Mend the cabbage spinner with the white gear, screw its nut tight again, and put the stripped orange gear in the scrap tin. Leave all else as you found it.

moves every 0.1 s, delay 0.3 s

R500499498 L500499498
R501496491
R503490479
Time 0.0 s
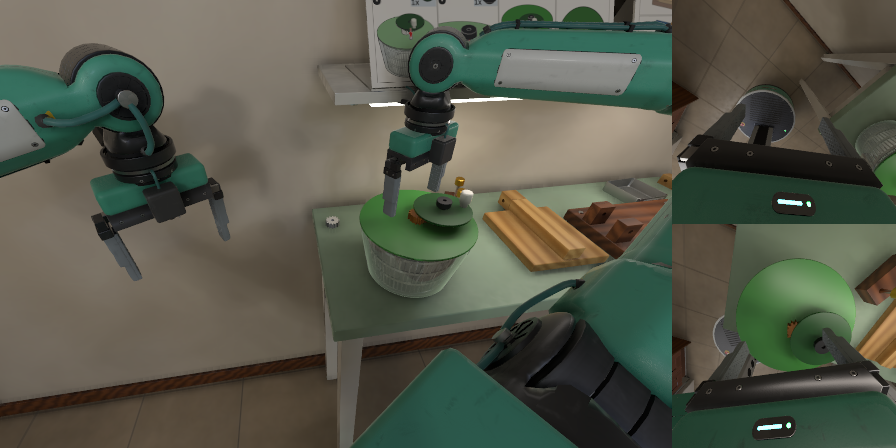C537 R534571360499600500576501565110e620519324 L447573326499600500576500565110e384530259 E460538

R505487473
R505488474
R503492483
hold
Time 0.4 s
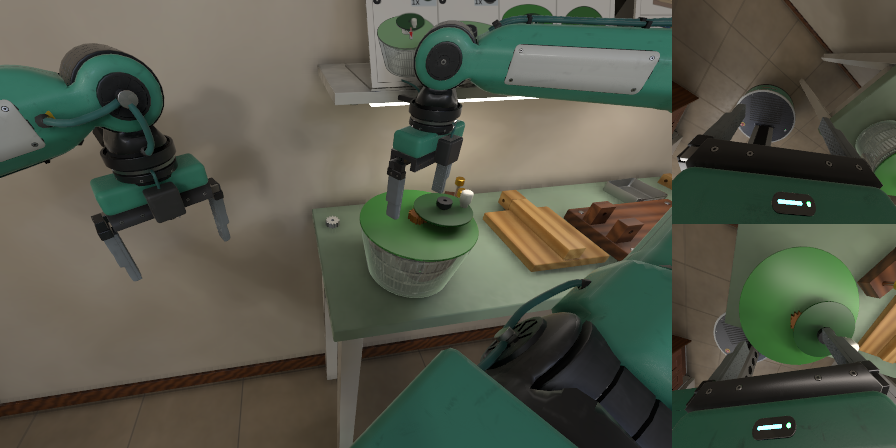C537 R535569355499600500576501565110e621518321 L447573326499600500576501565110e384530259 E460538

R500499498
hold
hold
hold
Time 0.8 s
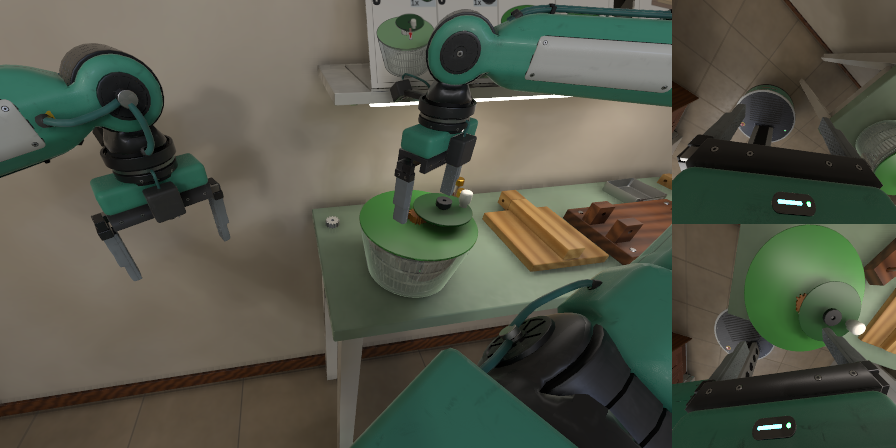C537 R536566349499600500576501565110e623518317 L447572326499600500576501565110e384530259 E460538

hold
R499498497
hold
R500498498
hold
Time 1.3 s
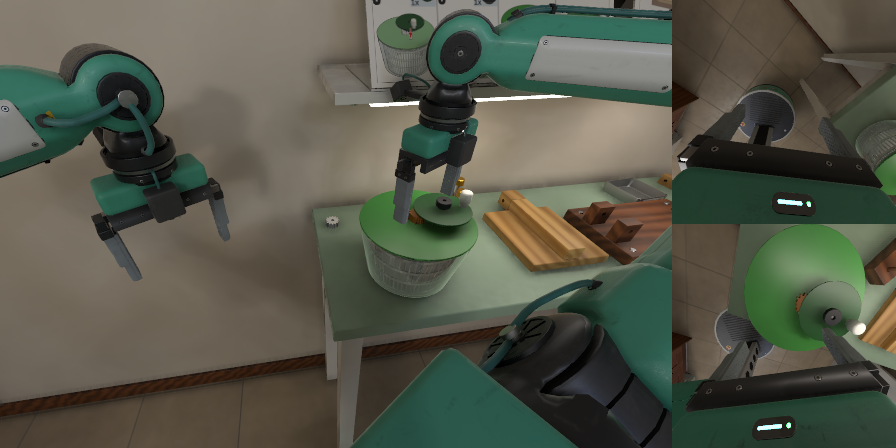C537 R536566349499600500576501565110e623518317 L447572326499600500576501565110e384530259 E460538

L500499499
hold
R500497498 L500498499
R500495498e499495501 L500495498e500497501
R500491498e499491501 L500491498e500493501
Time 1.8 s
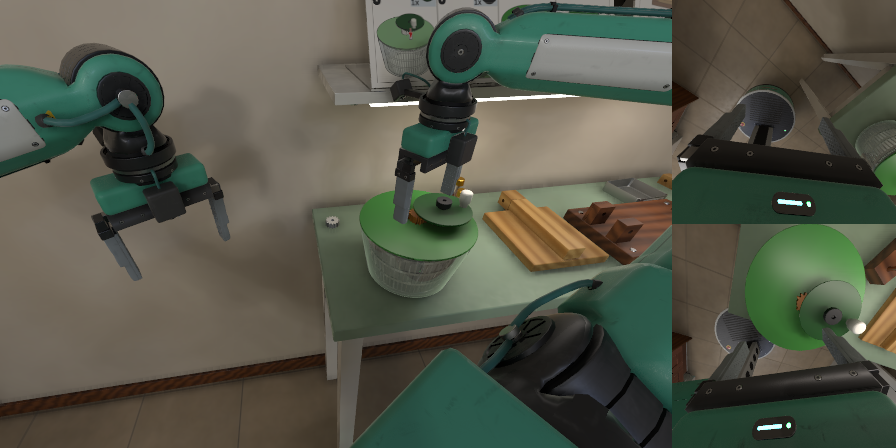C537 R536566349499600500576501565110e623518317 L447572326499600500576501565110e384530259 E460538

R500488498e499489502 L500488498e500489501
R500486499e499487502 L500486499e501487501
R500483499e499483502 L500483499e501484501
R500479498e499480501 L500480498e500481501
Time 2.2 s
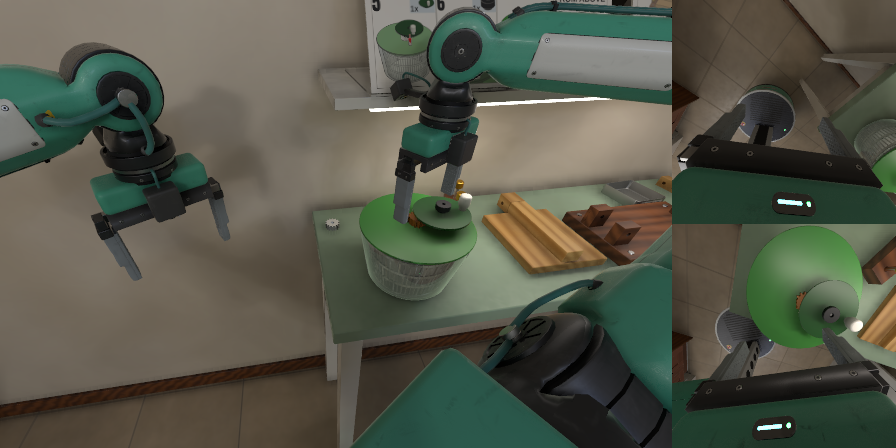C537 R536566349499600500576501565110e623518317 L447572326499600500576501565110e384531259 E460538

R500476498e499478501 L500477498e501479500
R500474498e498478501 L499474498e501478500
R500475499e498478501 L500474499e501479501
R500477499e499478501 L500476499e501479501
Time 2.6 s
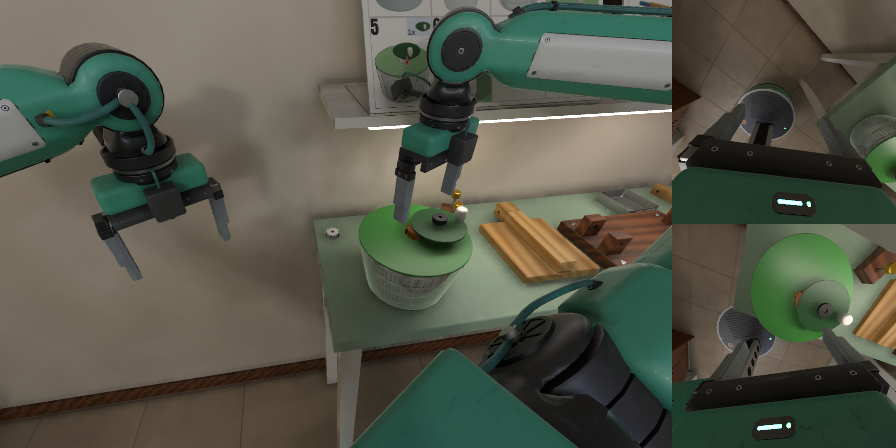C537 R536565349499600499576501565110e623519317 L447572326499600500576501565110e384532259 E460538

R500477499e499479501 L500478498e501479501
R500479498e499481502 L500480498e500481501
R500480498e499481502 L500481498e500482501
R500480498e499480501 L500479499e501481501
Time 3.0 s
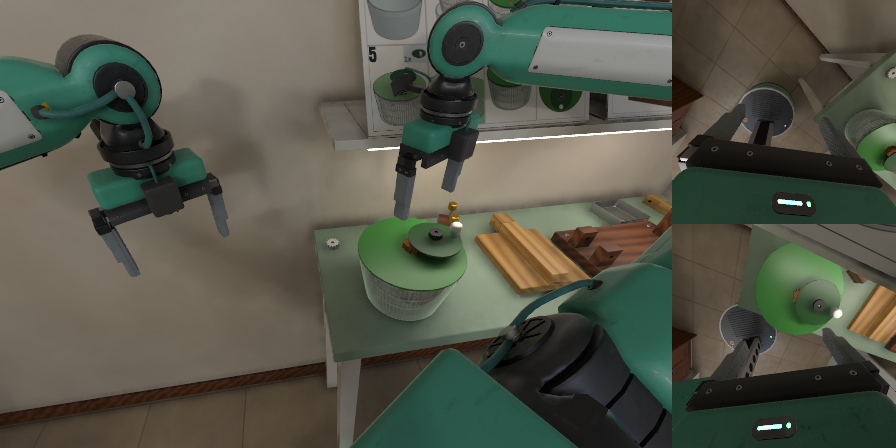C537 R536564349499600499576501565110e623518317 L447571326499600500576501565110e384531259 E460538

R500480498e499480501 L500479499e501481501
R500479498e499480502 L500479498e501481501
R500479499e499480502 L500480498e500481501
R500478499e499479502 L500479498e500480501
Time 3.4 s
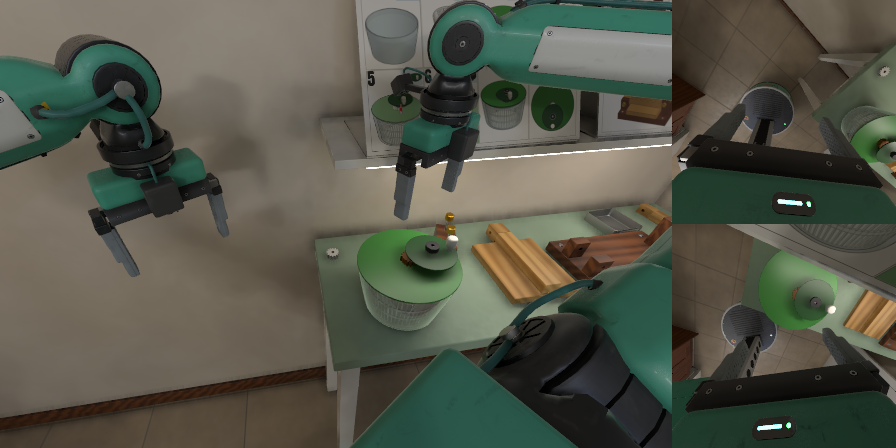C537 R536564349499600499576501565110e623518317 L447571326499600500576501565110e384531259 E460538

R500477498e499479502 L500478498e501479501
R500478498e499479502 L500478498e501480501
R500478498e499479501 L500478498e501480501
R500478498e499479501 L500478498e501480501
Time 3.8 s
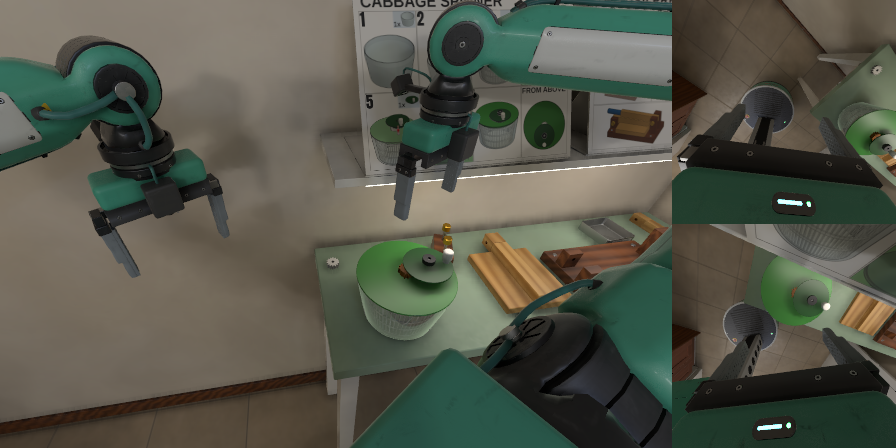C537 R536564349499600500576501565110e623518317 L447571326499600500576501565110e384531259 E460538

R500479498e499480502 L499479499e501481501
R500480498e499480502 L499480499e500481501
R500478499e499479502 L500478498e501480501
R500478499e499479502 L500478498e501480501
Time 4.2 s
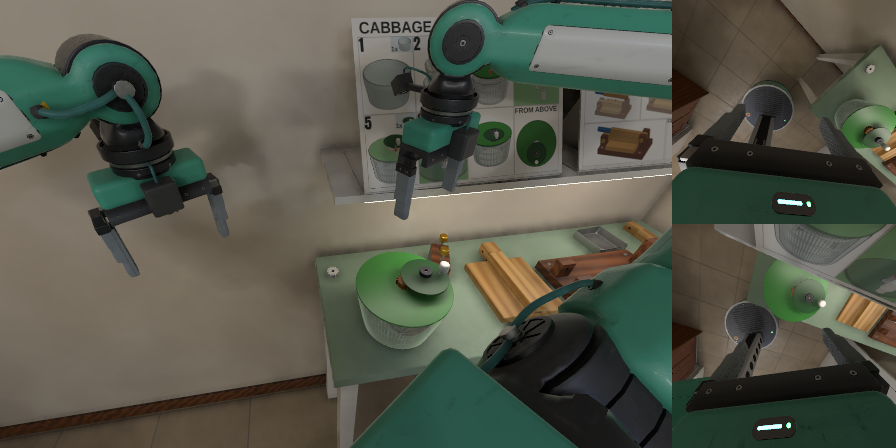C537 R536564349499600500576501565110e623518316 L447571326499600500576501565110e384531259 E460538

R500479498e499480502 L500480498e501481501
R500480497e499481502 L500481498e501482501
R500479498e499480501 L500479498e501481501
R500479498e499480501 L500478498e501481501
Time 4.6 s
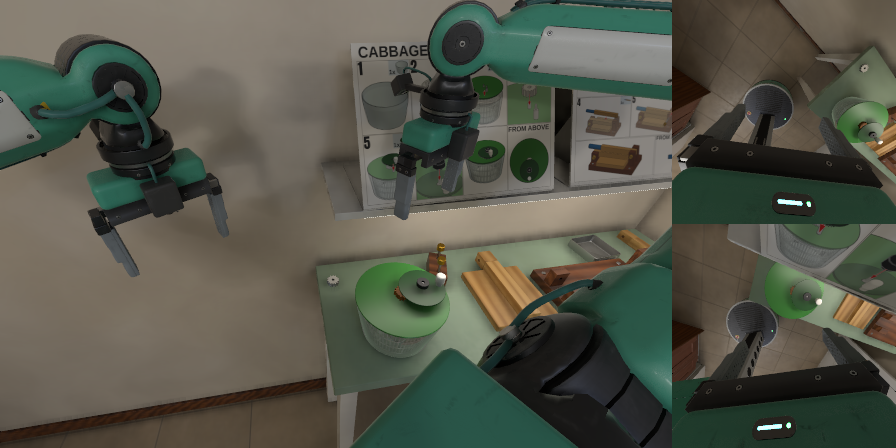C537 R536564349499600499576501565110e623518317 L447571326499600500576501565110e384531259 E460538

R500480498e499480502 L500479498e501481501
R500479498e499480502 L500480498e501481501
R500480498e499480502 L500481498e501481501
R500478498e499479502 L500478498e501480501
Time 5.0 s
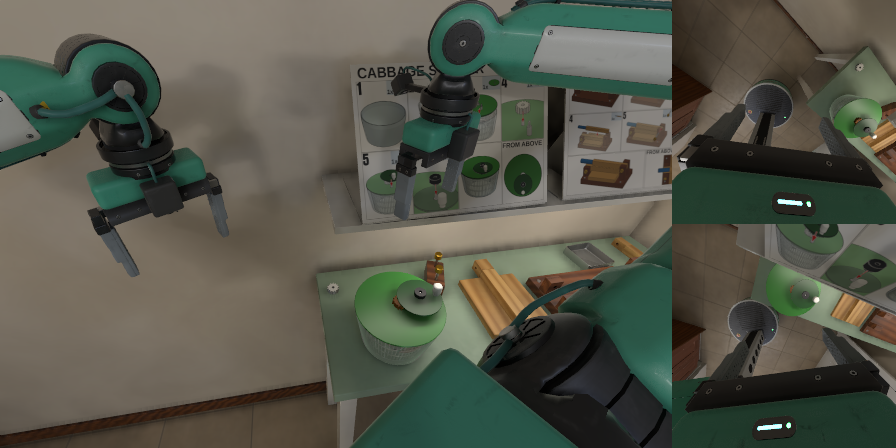C537 R536564349499600500576501565110e623518316 L447571326499600500576501565110e384531259 E460538

R500478498e499479502 L500477498e501480501
R500479498e499480502 L500479498e501481501
R500479498e499480502 L500480498e501481501
R500478498e499479502 L500479498e501480501
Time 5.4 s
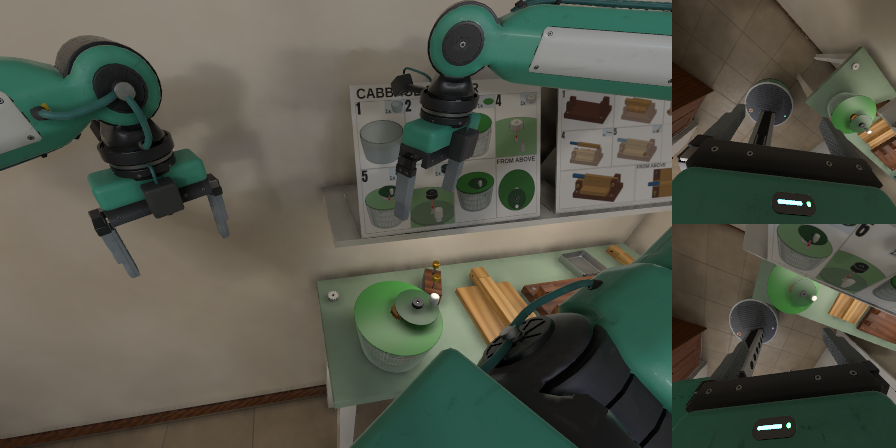C537 R536564349499600499576501565110e623517316 L447571326499600500576501565110e384530259 E460538

R500478498e499478502 L500478498e501480501
R500478498e499478502 L499478498e501480501
R500478498e499479502 L499478498e501480501
R500478498e499479502 L500478498e501480501
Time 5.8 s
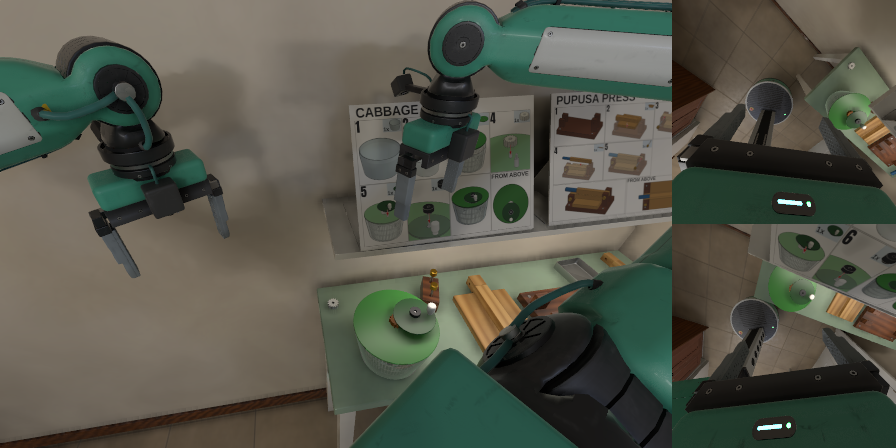C537 R536564349499600499576501565110e623518316 L447571326499600500576501565110e384531259 E460538

R500480498e499480502 L500479498e501480501
R500483498e499481502 L500483498e500482501
R500485498e499483503 L500486498e500485501
R500488498e499488503 L500489498e500489501
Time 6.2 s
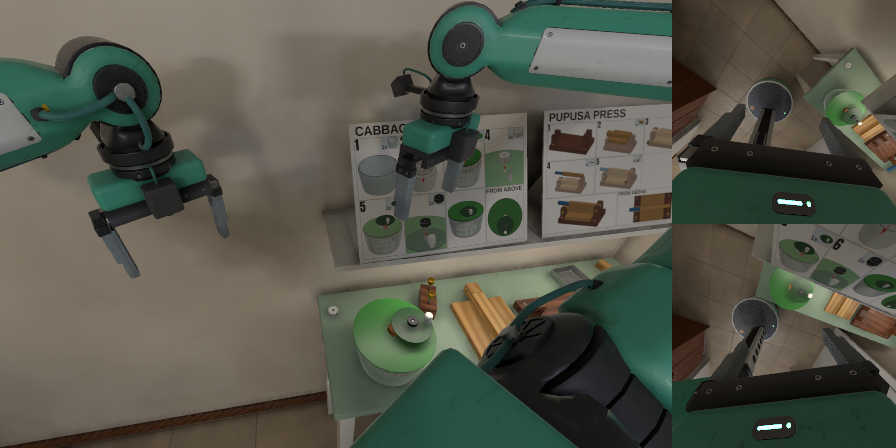C537 R536564349499600500576501565110e623518316 L447571326499600500576501565110e384531259 E460538

R500492498e499493502 L499492498e501493501
L499495498
hold
L500498498
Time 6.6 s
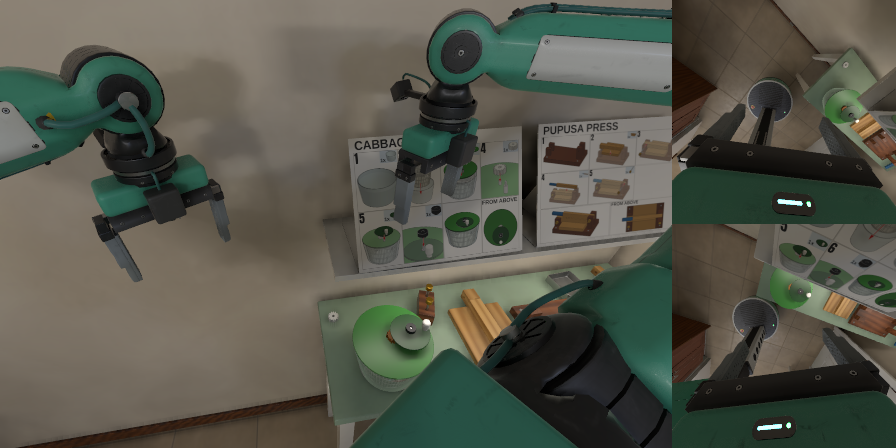C537 R536566349499600500576501565110e623518317 L447573326499600500576501565110e384531259 E460538

hold
hold
B500498498
B499492494
R501498498 B498484487
